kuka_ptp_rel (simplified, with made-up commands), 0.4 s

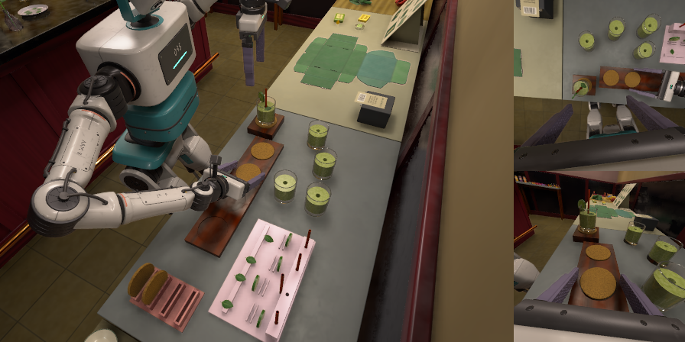R joints 87 77 -126 120 -22 19 -102, 379 -144 35, 26 82 -50, 95 -31 0, 97. L joints 123 20 -89 97 122 -97 80, 371 39 299, 0 0 -100, 0 -100 0, 128. Torso joints 322. Camera 563 -727 760, -16 62 -77, 97 22 -3

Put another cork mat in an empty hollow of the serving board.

R: PTP_REL {A1 2.27, A2 0.82, A3 -1.14, A4 0.81, A5 -1.89, A6 0.51, A7 2.50}
R: GRIP(97.7)
L: PTP_REL {A1 0.02, A2 0.03, A3 0.01, A4 0.06, A5 0.01, A6 0.01, A7 0.03}
